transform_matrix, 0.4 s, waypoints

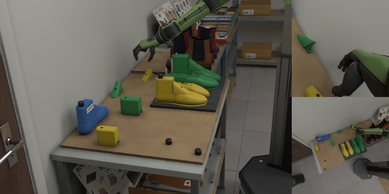R 389 -691 138, -7 -42 -90, 64 -71 28, 51, tips 14 14 125, 24 80 125, 6 80 125, -10 40 66. Base. Camera 1830 496 746, -70 -58 -41, -61 79 -7
matrix: 0.761 0.645 -0.071 0.389 0.562 -0.710 -0.425 -0.691 -0.324 0.284 -0.902 0.138; gripper: 0.051; thumb: 0.014 0.014 0.125; index: 0.024 0.080 0.125; middle: 0.006 0.080 0.125; ring: -0.010 0.040 0.066
base: 0.000 0.000 0.000

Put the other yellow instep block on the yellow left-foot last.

matrix: 0.910 0.290 -0.297 0.373 0.243 -0.952 -0.188 -0.699 -0.337 0.099 -0.936 0.105; index: 0.024 0.080 0.126; middle: 0.007 0.079 0.126
